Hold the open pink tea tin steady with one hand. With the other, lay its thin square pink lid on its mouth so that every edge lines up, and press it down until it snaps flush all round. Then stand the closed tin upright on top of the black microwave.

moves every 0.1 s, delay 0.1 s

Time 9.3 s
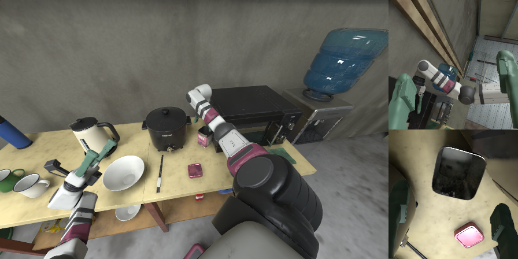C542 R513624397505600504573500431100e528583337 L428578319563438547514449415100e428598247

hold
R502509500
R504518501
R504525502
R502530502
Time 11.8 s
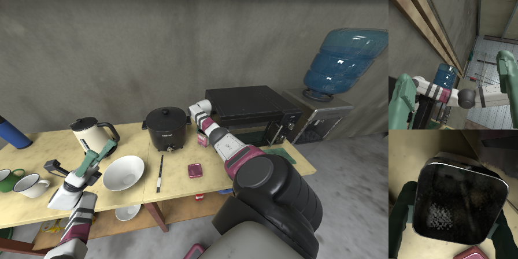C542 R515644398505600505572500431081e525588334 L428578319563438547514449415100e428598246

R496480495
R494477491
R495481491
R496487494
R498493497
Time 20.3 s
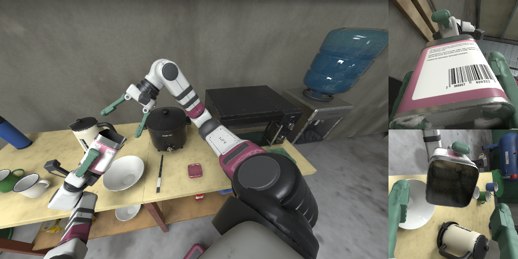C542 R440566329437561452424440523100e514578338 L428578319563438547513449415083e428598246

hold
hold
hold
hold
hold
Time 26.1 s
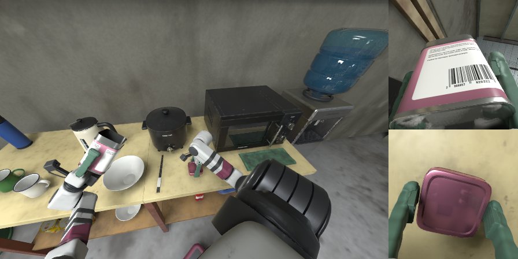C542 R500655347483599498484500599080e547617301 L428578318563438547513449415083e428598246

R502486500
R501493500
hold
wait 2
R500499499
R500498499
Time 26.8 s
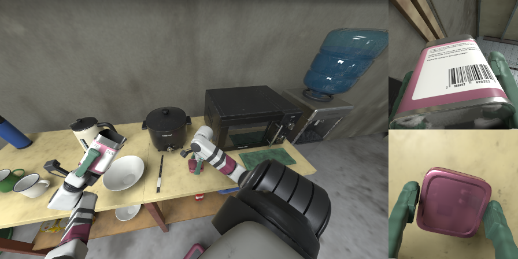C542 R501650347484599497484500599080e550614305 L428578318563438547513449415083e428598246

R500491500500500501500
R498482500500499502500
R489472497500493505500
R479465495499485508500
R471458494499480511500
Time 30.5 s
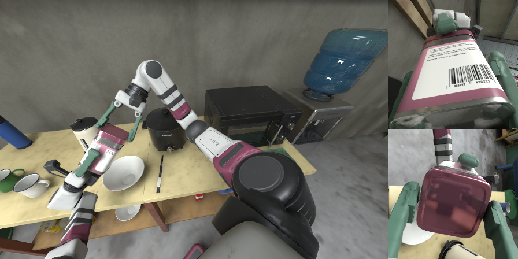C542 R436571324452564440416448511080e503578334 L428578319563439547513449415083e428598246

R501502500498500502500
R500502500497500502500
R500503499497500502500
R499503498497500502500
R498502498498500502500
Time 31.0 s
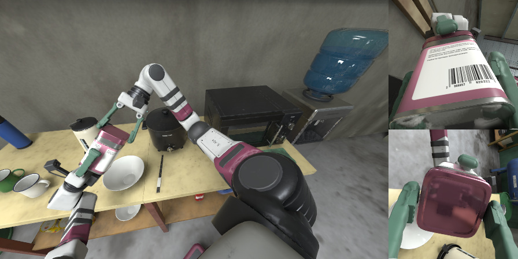C542 R436572324450558436418444514080e505580334 L428578319563439547513448415083e428598246

R498501497499500501500
R498502497
R498502497
R498501498
hold
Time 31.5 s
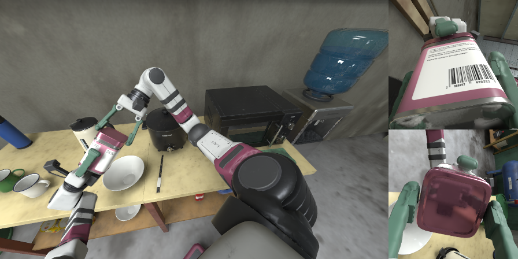C542 R435573323449557435419443514080e504581333 L428578318563438547513449415083e428598246

hold
hold
R500501498 L502498500
R499502497 L503497501
R498503496 L504495502
R497504495 L505493503
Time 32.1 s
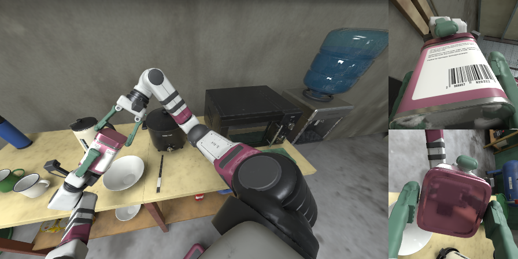C542 R434573322449557436419443514080e504581333 L428578319563438547513449415083e428599246

R497506494 L506492503
R496507493500500500500 L507491504
L508490505
R496507493 L509490506501500500500
hold
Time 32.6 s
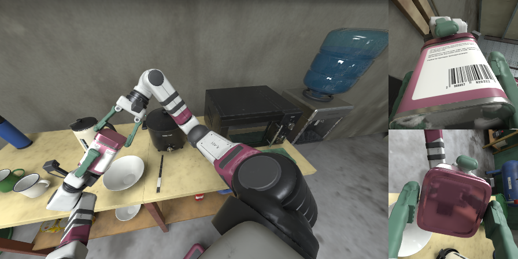C542 R434573322448556436419443515080e504582332 L428578318563439548514449415083e428599245

hold
R498504496 L505494503
R499501498500500500520 L501497500
R500500498 L501498499
L501498499
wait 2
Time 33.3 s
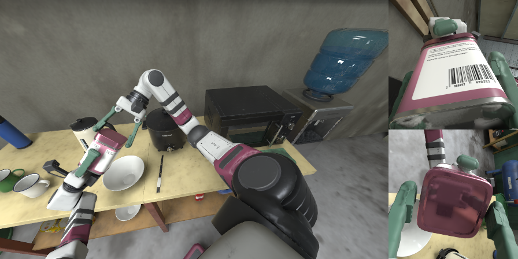C542 R434573322448556436419443515089e504582332 L428578318563438547514449415083e428599246

hold
R501499500
R505494504
R509488507 L500500500
R511486507503502500500 L500499503499499501500
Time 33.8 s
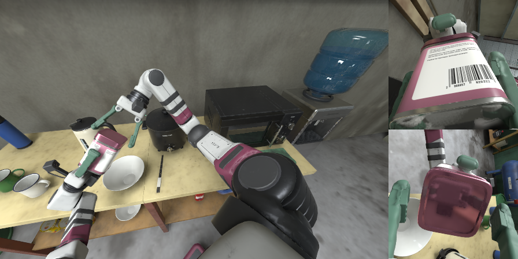C542 R435572322448556436419443515100e505581333 L428578318563438547514449415083e429599246

R509486507508506501500 L499498507497498503500
R505489508513509503500 L497496513495496506500
R500492510516512505500 L494495519493494509500
R495494517517513508500 L489493527491490512500
R490494524517512510500 L484492534489486515500
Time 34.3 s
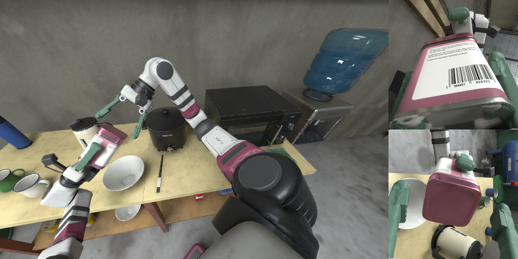C542 R438566328436565458425435514100e510578336 L426576326566450557526444421083e424595247

R485494526516512512500 L479490535488484516500
R481494524516512513500 L474488533490483516500
R477494519516513512500 L472486527493483515490
R475494513515513510500 L473486521494484513490
R476496508513513508500 L478488514496487509490
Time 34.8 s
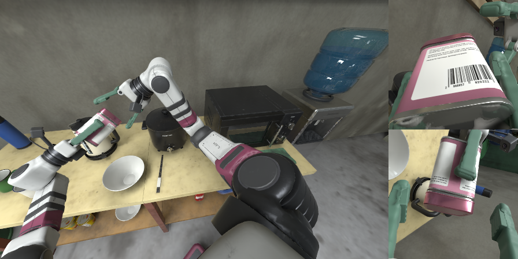C542 R428562341417556494444417507100e501586329 L413571343555480581563446444083e417585249

R479498504511513506500 L484489509498490507490
R481500503508509504500 L489491507499492505490
R480503503504504503500 L491493505499494504500
R477508503502501502500 L495495503
R475511503 L498497501500499501500
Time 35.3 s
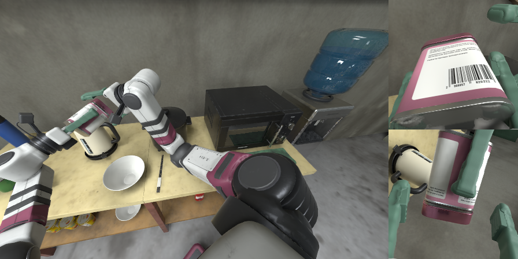C542 R417562344413548515452412502100e488590318 L406566348544489589576451457083e415582250

R474513503500500501500 L500499500
R475513503
R480510502
R486507501500500500460
R493504501500501500460
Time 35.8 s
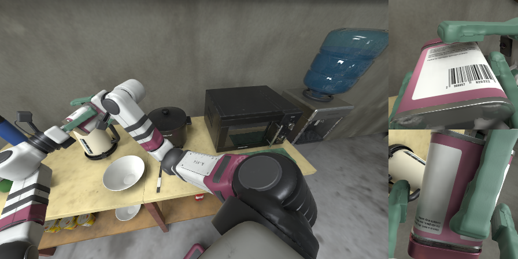C542 R404569346413547515453412502100e482590312 L405566348543489590577452458083e415582250

R499501500500501500460
hold
hold
R500499499500499500460
R500499499500499500460
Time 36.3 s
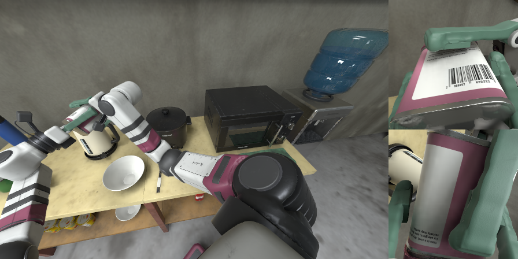C542 R402570347413547515453412502086e481589311 L405566348543489590577452458083e415582250

R500499499500500501460
R501500499500500501490
R501499499500500500490
R501499499500500500490 L501498499500500499500
hold
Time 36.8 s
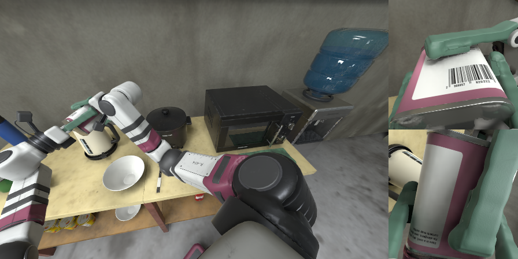C542 R402570347413547515453412502080e481589311 L405566348543489590577452458083e415582250

hold
L500499500
hold
hold
hold
hold
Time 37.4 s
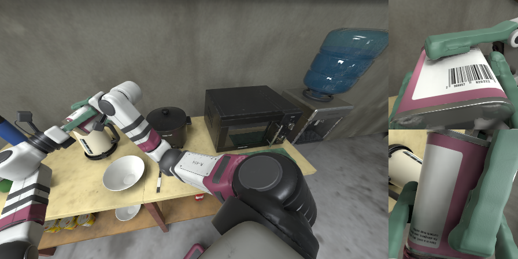C542 R402570347413547515453412502080e481589311 L405566348543489590577452457083e415582250

hold
L501499499500500500517
hold
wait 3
L500500500
hold
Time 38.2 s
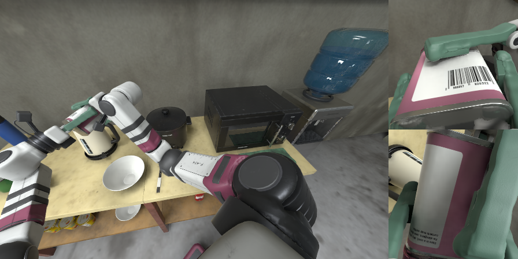C542 R402570347413547515453412502080e481590311 L405566348543489590577452457099e415582250

hold
R503498503 L499500496
R507497511 L496501489
R511496521 L493502483
R515494531 L491502479
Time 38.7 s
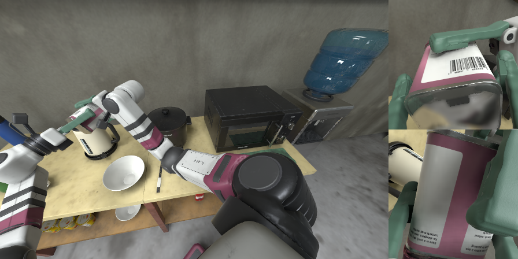C542 R404570352413547515453412502080e484588315 L404567344543490590577452458100e414585247

R523494538501502498500 L491502479
R536496541504506494500 L494502484
R545497541506509491500 L497500490
R550498538507511488500 L500499495
R553498535508512487500
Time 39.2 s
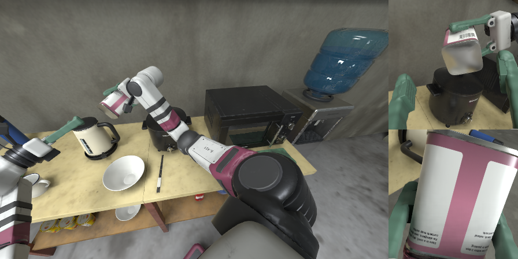C542 R422568372420554526444417501080e495584327 L400567337543490590577452458100e412589242

R554499534509513486500
R554500533509514486500
R554500532508514486500
R555499531508514485500
R557499530508515485500
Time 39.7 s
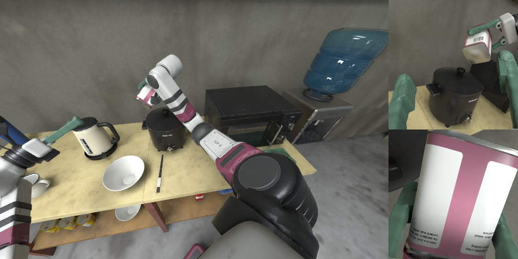C542 R451568390446566553425434506080e507581334 L400567337543489590577452458100e411589242

R557499529508515485500
R557499529508514485500
R557498528508514485500
R557498528509514485500
R558499527509515485500
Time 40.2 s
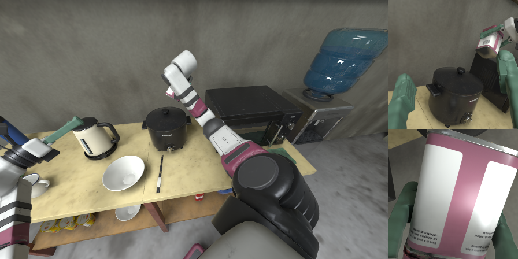C542 R486568408486566574412458521080e520579338 L400567337543490590577452458100e411589242

R558498526508515485500
R558498526508514485500
R558498526508514485500
R559498525508514485500
R558497524508514484500
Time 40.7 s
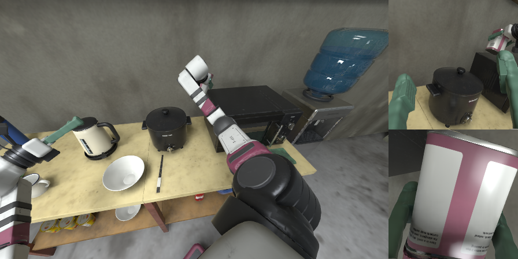C542 R515568422520555581411477538080e528578339 L400567337543490590577452458100e411589242

R558498523508513484500
R558499522508513484500
R555500520508512485500
R550502518507510486500
R539507513505507489500
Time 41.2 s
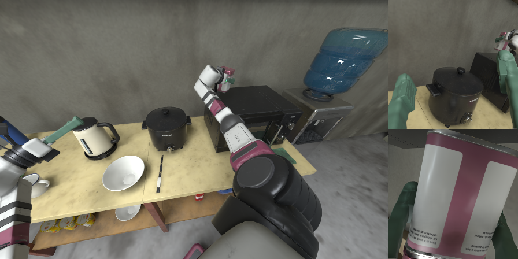C542 R549568436555531578419496558080e534576340 L400567337543490590577452458100e411589242

R522516506503503493500
R509520502
R502518500501501499500
R500512499
hold
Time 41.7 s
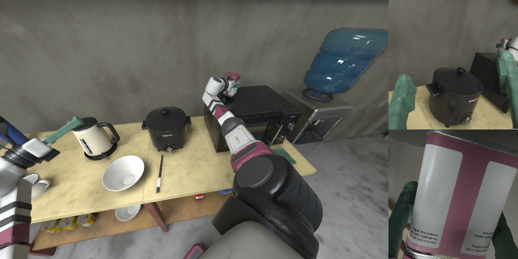C542 R556577438559526576421499561080e535578339 L400567337543490590577452458100e411589242

R499500498
hold
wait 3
R499498499 L499500499
hold
hold
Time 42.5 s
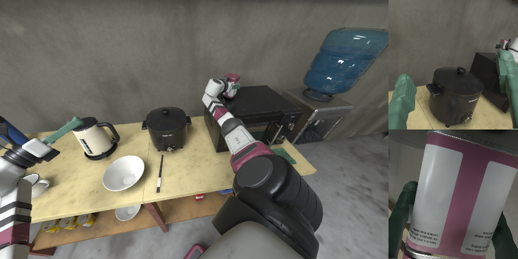C542 R555578438559526576421499561080e535579338 L400567337543490590577452458100e411589242

hold
R499499499
R499502499
R500504499
R500504499
R500504499
R500504498
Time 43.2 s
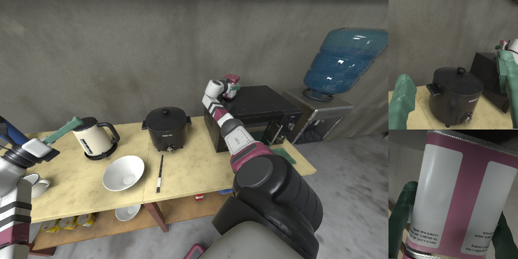C542 R555579438559526576421499561080e535580338 L400567337543490590577452458100e411589242

R500504498
R500504499
R500504499
R500499499
hold
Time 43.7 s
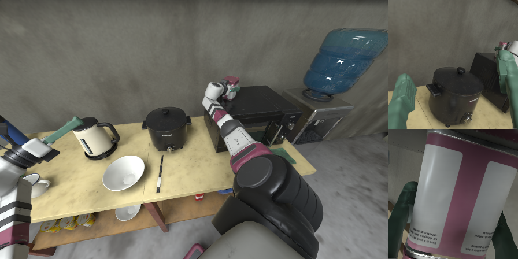C542 R555581438559526576421500561080e535581339 L400567337543489590577452457100e411589242

hold
hold
hold
hold
R500499500500500500520
